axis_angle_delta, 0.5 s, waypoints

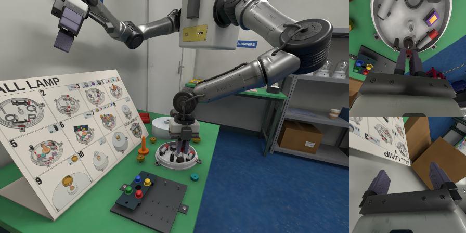R 661 185 403, 35 55 -76, -24 83 50, 94. L 361 371 71, 0 0 -100, -94 35 0, 13. Base. Camera 655 778 380, -49 -79 -36, -86 51 7

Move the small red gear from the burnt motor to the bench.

right position: 0.0 0.0 0.0
left position: -9.6 -2.9 -1.6; rotation: 0.12 -0.33 -0.94 0.1; gripper: 0.0
base: 0.0 0.0 0.0
